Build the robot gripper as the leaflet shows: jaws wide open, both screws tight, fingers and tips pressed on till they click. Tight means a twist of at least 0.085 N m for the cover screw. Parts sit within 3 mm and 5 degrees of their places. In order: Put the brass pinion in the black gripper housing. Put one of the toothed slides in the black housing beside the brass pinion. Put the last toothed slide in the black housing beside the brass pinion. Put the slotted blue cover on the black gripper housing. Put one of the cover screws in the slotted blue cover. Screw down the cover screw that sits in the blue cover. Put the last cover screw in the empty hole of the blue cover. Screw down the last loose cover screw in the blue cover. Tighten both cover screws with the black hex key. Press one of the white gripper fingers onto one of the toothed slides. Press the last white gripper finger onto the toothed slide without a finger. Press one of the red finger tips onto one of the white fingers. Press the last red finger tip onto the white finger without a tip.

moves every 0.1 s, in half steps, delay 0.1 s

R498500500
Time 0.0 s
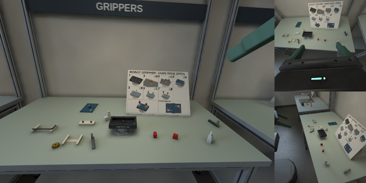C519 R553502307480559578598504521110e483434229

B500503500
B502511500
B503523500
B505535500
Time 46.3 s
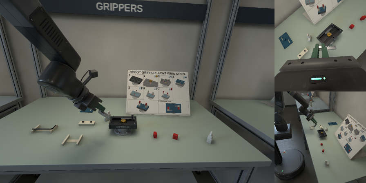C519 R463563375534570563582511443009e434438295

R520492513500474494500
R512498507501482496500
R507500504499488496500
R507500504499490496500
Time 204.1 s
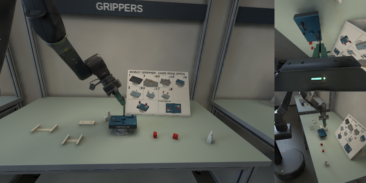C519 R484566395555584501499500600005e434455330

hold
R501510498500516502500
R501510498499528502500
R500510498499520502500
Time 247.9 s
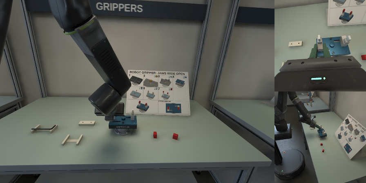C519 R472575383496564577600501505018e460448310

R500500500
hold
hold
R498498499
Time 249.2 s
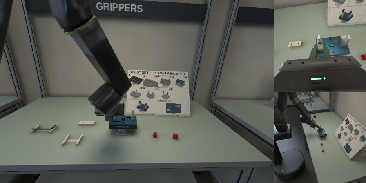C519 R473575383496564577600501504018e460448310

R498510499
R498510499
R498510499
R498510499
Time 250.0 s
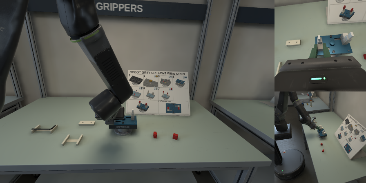C519 R473579383497564577600500504018e463451313

R498500499
hold
R498500500
hold
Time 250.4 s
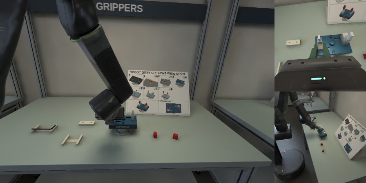C519 R473579383497564577600501504018e463451313

hold
hold
R498500500500500500515
R498500499500500500512
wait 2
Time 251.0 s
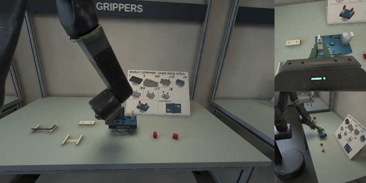C519 R473579383497564577600501504028e463451313

R498498500
hold
R500492498
R499476496
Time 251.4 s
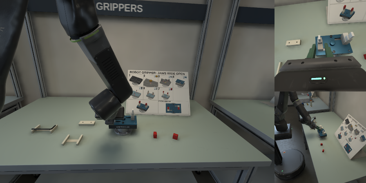C519 R473579383497564577600501504030e463451313

R498460492500500500508
R498448490
R498450490500500500514
R500464492
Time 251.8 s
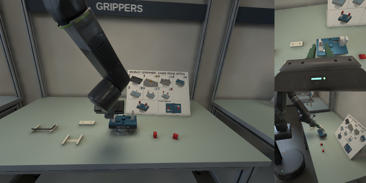C519 R473570381496564577600501504038e457446306

R500480494
R499490496
hold
hold
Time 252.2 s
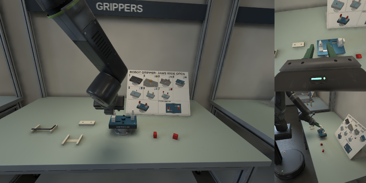C519 R473566380496564577600501504044e453443302

hold
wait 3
R508484498
R521472495500502500500
R554474484500504500500
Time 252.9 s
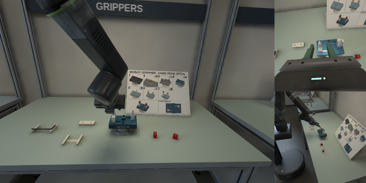C519 R474564380496564577600501504044e452442300

R587484478500506498503
R604502478500506498500
R606518477500506500500
R604532478500506500500
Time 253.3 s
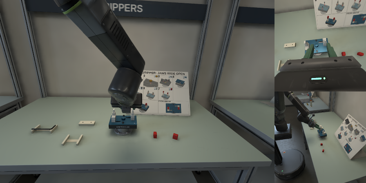C519 R493563376500564576600500500047e457443298

R598542479500506498496
R591554485500506498500
R584562489502506500500
R564568494502504500506
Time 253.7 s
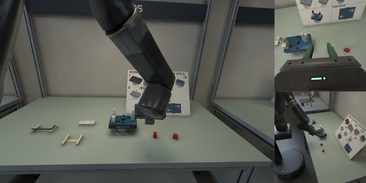C519 R515573373503564576600500496047e474450302

R541566498500504498500
R519550501
R507528502
R500512500
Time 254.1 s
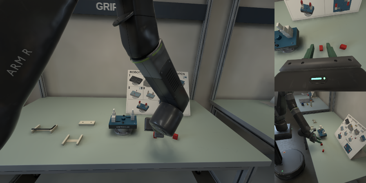C519 R523586373505564576600500494043e487461307

R498504500
R498502499
hold
hold
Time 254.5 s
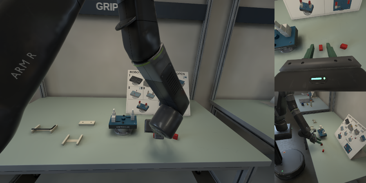C519 R524587373505564576600500494043e489462308

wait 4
R500508508500500500494
R500520516500500500490
R500530515
R500534508
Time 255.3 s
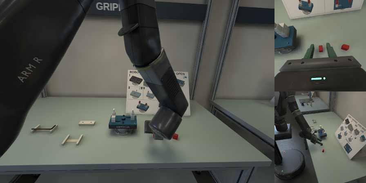C519 R524590376505564576600500494039e490464310

R499528502
R498516499
R498506499
hold
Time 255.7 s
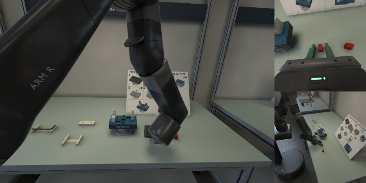C519 R524596376505564576600500494033e494469312

hold
hold
R500498498502500500468
hold
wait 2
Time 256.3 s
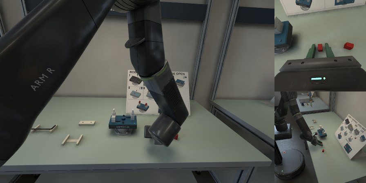C519 R524596376505564577600500494033e494469312

hold
hold
hold
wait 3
R498486499
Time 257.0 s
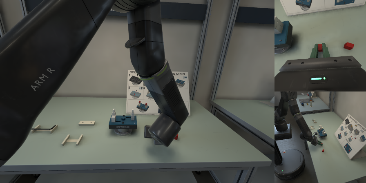C519 R524596376505564577600500494015e494469312

R496470499
R490440502500498500500
R483414506
R470402512500496500500
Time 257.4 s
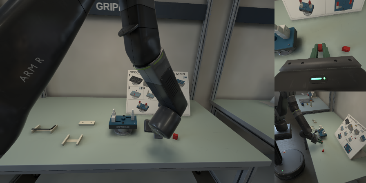C519 R523587377504564577600500495015e490464310

R459404517500494500500
R446412524500494500500
R435422527500494500500
R424436534500494500500
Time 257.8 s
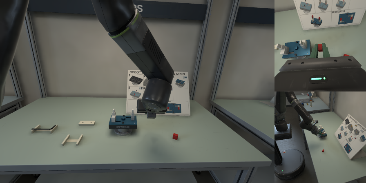C519 R513567381501564577600500498015e473451305

R418456535500494500500
R431494530500492500500
R452522521
R476528510
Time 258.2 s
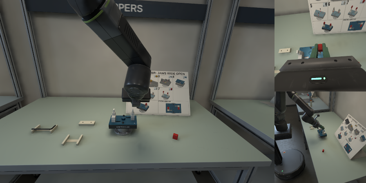C519 R497561388498564577600500503015e461446303

R492516502502498500500
R498506499
R500502498
hold
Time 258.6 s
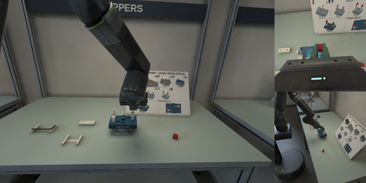C519 R496565389497563577600500504015e462447306

hold
R498498499
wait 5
R498500500500498500500
hold
R498502499
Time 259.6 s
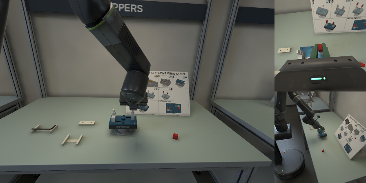C519 R496565389497564577600500505015e463448307

R498504499
R498506499
R498508499
R498508499
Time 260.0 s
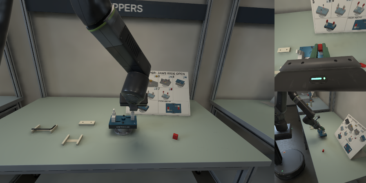C519 R496566389496563577600500505015e463448307

R498512499
R498516500
R498518500
R499500502
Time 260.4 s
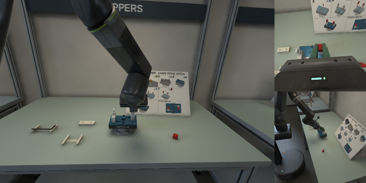C519 R496566388497563578600499505015e464449308

hold
hold
hold
hold
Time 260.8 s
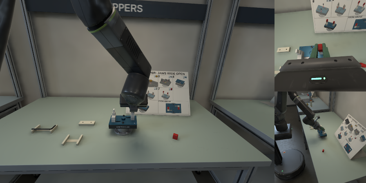C519 R496567389496564577600500505015e464449307

hold
R498498500
R498496500500498500500
R498496500
hold
R498502499
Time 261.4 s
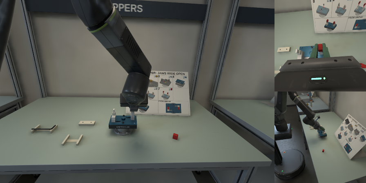C519 R496566389495564577600500506015e464448308

R498506499
R498510499
R498514500
R499516502
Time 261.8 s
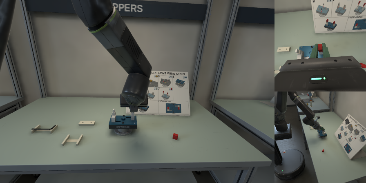C519 R496567389496563577600500506015e464449308

R498512500
R498510500
R498512500
R499514502
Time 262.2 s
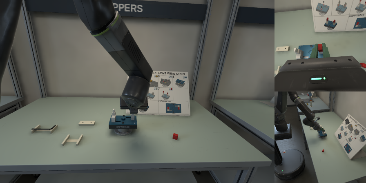C519 R496569389496563577600500506015e466450309

R499516502
R499514502498500500500
hold
R499500502498500500500
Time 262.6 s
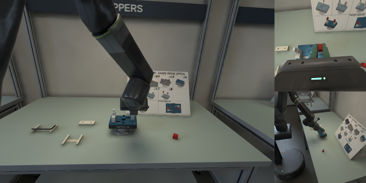C519 R496570389495563578600500506015e467451310

hold
hold
hold
hold
